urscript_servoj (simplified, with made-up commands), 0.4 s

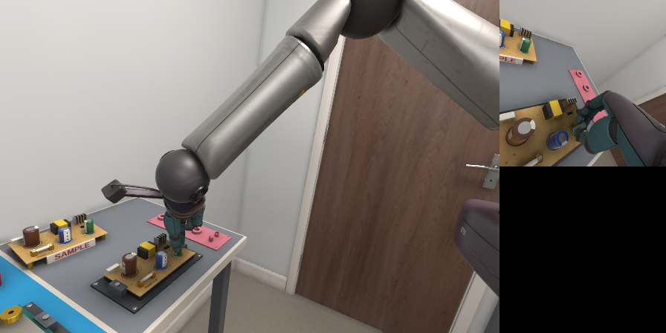R joints 2 62 20 82 99 -56 -54, 640 -5 46, 1 -9 -100, 51 -86 9, 8, tips 15 37 123, 24 59 125, 6 61 124, -10 43 56, -22 42 51. Torso joints 752. Camera 388 404 358, 26 -93 -26, -95 -30 12
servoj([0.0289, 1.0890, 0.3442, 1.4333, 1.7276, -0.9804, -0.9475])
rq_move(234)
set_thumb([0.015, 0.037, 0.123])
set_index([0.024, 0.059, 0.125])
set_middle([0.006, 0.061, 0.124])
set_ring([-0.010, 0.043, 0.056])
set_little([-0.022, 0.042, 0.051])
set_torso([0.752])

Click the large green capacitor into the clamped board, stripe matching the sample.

servoj([0.0347, 1.0790, 0.3489, 1.4396, 1.7371, -0.9826, -0.9587])
rq_move(255)
set_thumb([0.019, 0.061, 0.112])
set_index([0.021, 0.047, 0.121])
set_middle([0.006, 0.049, 0.119])
set_little([-0.021, 0.042, 0.051])
